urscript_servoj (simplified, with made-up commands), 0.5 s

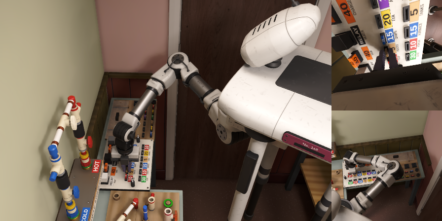R joints 28 102 -110 121 -89 67 147, 604 194 31, 0 1 -100, -83 -55 -1, 12. Torso joints 619. Base. Camera -33 845 1156, 42 -62 -66, -82 -57 1
servoj([0.4944, 1.7804, -1.9128, 2.1033, -1.5595, 1.1662, 2.5588])
rq_move(227)
set_torso([0.619])
set_base([0.000, 0.000, 0.0000])

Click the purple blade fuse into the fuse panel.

servoj([0.5485, 1.8276, -1.8518, 2.1198, -1.4924, 1.1948, 2.5095])
rq_move(213)
set_base([0.000, 0.000, 0.0003])
